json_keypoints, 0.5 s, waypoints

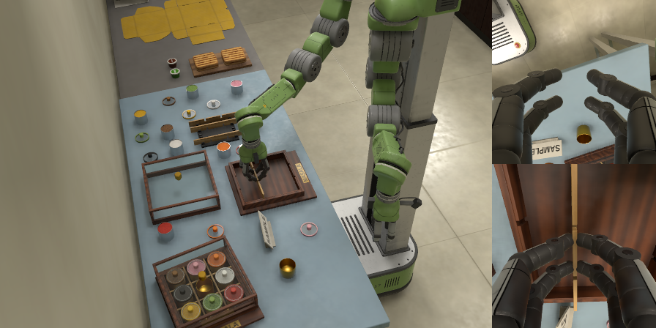R 486 129 58, -3 0 -100, -100 -4 3, 0, tips 18 -6 146, 18 8 146, -18 8 146, -18 -6 145. L 220 562 175, 0 0 -100, 34 94 0, 27, tips 18 22 147, 18 -21 147, -18 -21 147, -18 21 147. Base. Camera 732 1426 1408, -12 -70 -70, -97 23 -7
{"right": {"points": [489.7, 129.0, 178.3, 496.3, 129.5, 58.1, 476.3, 128.7, 58.7], "thumb": [18.5, -5.7, 145.5], "index": [18.4, 8.2, 145.8], "middle": [-18.4, 7.7, 145.6], "ring": [-18.4, -6.3, 145.3]}, "left": {"points": [219.9, 562.0, 295.2, 227.9, 584.0, 175.2, 211.7, 539.8, 175.2], "thumb": [18.4, 21.6, 146.6], "index": [18.4, -21.4, 146.8], "middle": [-18.4, -21.4, 146.8], "ring": [-18.4, 21.3, 146.5]}, "base": [0.0, 0.0, 0.000]}

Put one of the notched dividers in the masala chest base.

{"right": {"points": [489.9, 128.6, 168.6, 496.8, 129.1, 48.4, 476.2, 128.3, 49.0], "thumb": [18.4, 25.0, 124.5], "index": [18.4, -34.8, 110.8], "middle": [-18.4, -34.3, 112.4], "ring": [-18.4, 33.8, 114.3]}, "left": {"points": [219.6, 562.0, 295.2, 228.1, 583.8, 175.2, 211.5, 539.8, 175.3], "thumb": [18.4, 21.4, 146.8], "index": [18.4, -21.6, 147.0], "middle": [-18.4, -21.6, 147.0], "ring": [-18.4, 21.7, 146.9]}, "base": [0.8, -0.3, 0.000]}
